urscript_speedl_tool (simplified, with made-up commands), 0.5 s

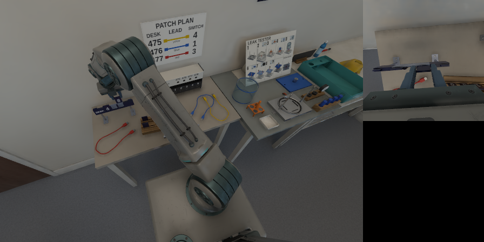R -358 602 581, -10 97 23, 93 0 37, 33. Base. Camera 766, 0 82 57, 100 0 0

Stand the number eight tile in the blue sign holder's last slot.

speedl(in_tool([-0.006, 0.002, 0.024, 0.00, 0.00, 0.00]), a=5)
rq_move(192)
set_base([0.000, 0.000, 0.000])
